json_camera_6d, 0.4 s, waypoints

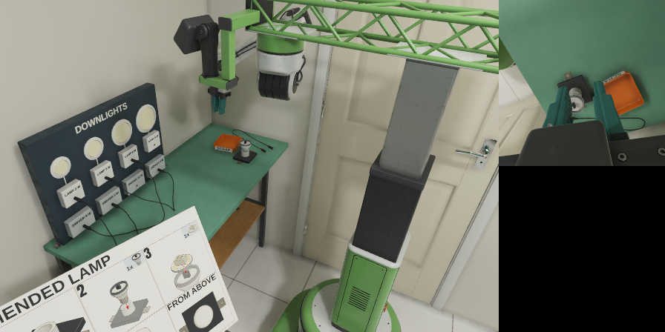R -136 -249 1585, -7 87 49, -78 -35 51, 28. Base. Camera 961, 2 -83 -55
{"arm": {"position": [-0.136, -0.249, 1.585], "rotation": [-0.617, 0.348, -0.705, -0.784, -0.352, 0.512], "gripper": 0.028}, "base": [0.000, 0.000, 0.000]}

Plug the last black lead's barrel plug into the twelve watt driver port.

{"arm": {"position": [-0.034, -0.272, 1.671], "rotation": [-0.164, 0.424, -0.891, -0.986, -0.035, 0.165], "gripper": 0.028}, "base": [0.000, 0.000, 0.000]}
